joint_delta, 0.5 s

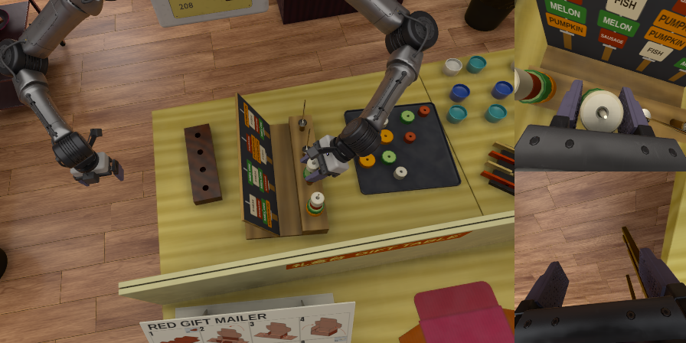R joints 5 61 -24 112 56 -86 31, 376 -413 88, 0 0 -100, 0 100 0, 94. L joints 43 51 -59 101 94 -59 125, 489 194 154, 3 -67 -74, -100 -5 0, 45. Torso joints 434. Base. Camera 877 36 1047, -41 1 -91, 15 99 -5

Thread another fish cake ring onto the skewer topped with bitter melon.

L527514514534510473537500 B500500500
